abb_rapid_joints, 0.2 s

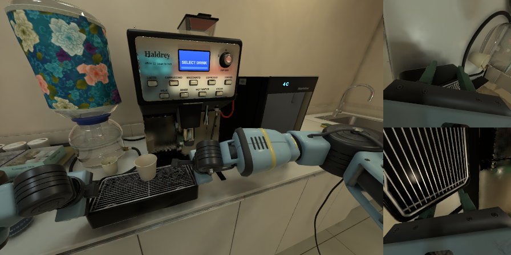R joints 131 38 -104 110 -120 71 -12, 600 -160 66, 61 0 -80, 79 2 61, 51. L joints 109 44 -77 112 52 -84 157, 594 193 63, 60 2 -80, 80 1 60, 49. Torso joints 393. Base. Head -17 22. Camera 208 -27 434, 88 -27 -38, -30 -96 0
T_ROB_R: MoveAbsJ [130.5,38.1,-104.3,109.8,-120.0,70.6,-11.7], vmax, fine, tool0;
T_ROB_R: g_MoveTo 50.7;
T_ROB_L: MoveAbsJ [108.7,43.5,-77.4,112.1,51.9,-84.4,157.4], vmax, fine, tool0;
T_ROB_L: g_MoveTo 49.2;
Set_torso [392.7];
Set_base [0.0,0.0,0.0];
Set_head [-17.2,22.1];

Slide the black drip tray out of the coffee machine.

T_ROB_R: MoveAbsJ [130.3,30.9,-103.0,108.5,-119.8,73.0,-6.5], vmax, fine, tool0;
T_ROB_R: g_MoveTo 50.2;
T_ROB_L: MoveAbsJ [108.1,49.2,-76.2,115.2,53.1,-82.9,155.8], vmax, fine, tool0;
T_ROB_L: g_MoveTo 49.1;
Set_base [-0.1,0.0,0.0];
